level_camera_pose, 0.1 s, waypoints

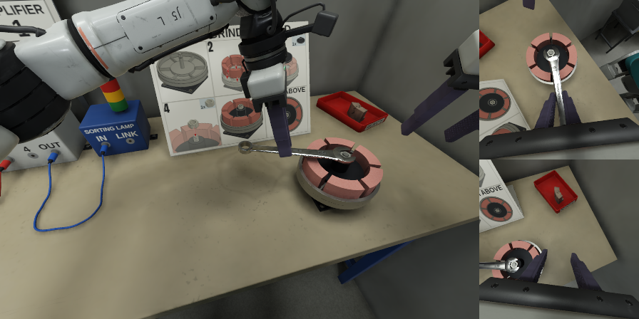R 347 216 287, 10 93 35, 96 0 -27, 60. L 93 266 299, 31 95 -10, -18 -5 -98, 19. Base. Head -3 46. Camera 1228, 0 71 70, 100 0 0
R587554322510593535596500473060 L523566325531595490482495402019 B500500500 E500500

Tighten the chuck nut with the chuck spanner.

R587554322510594534596500472060 L524566330532595495485500401000 E495498
